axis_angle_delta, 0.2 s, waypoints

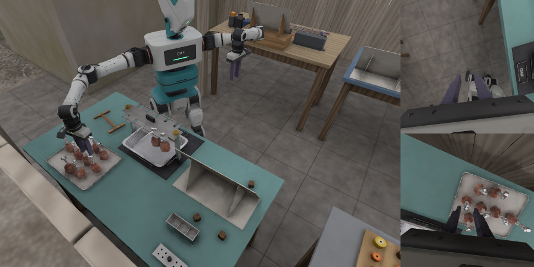R 430 -657 168, 0 0 -100, -76 -65 0, 39. L 340 269 300, 0 0 -100, 33 -94 0, 38. Base. Camera 1418 -487 1091, -64 31 -70, 44 90 -1

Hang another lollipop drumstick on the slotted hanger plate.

right position: 0.1 0.1 0.0; rotation: 0.08 -0.49 0.87 0.1
left position: 0.0 0.0 0.0; rotation: 0.10 0.08 0.99 0.1
base: 0.0 0.0 0.0
